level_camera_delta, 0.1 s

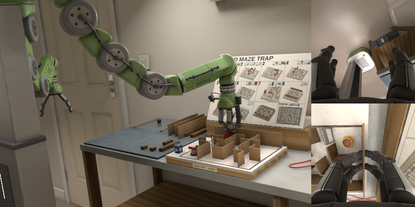R 261 384 1377, 2 100 3, 67 -3 75, 0, tips 18 -5 146, 18 8 146, -18 8 146, -18 -5 145. L -556 325 1834, 0 100 0, 97 0 23, 126, tips 18 74 147, 18 -74 147, -18 -74 147, -18 74 147. Base. Camera 462, -2 18 98, 99 10 0

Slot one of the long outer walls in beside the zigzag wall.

R500504500t500528482i500459468m500459469r500537473 L500500500 B500500500
